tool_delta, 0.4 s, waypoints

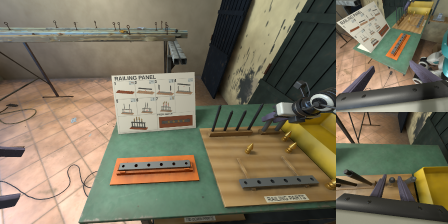R 495 422 468, 7 82 57, 99 0 -13, 40. L -353 294 144, 56 71 43, 61 0 -79, 128. Base. Camera 525, 0 63 78, 100 0 0

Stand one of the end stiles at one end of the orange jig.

R500500500500500500460 B500500500
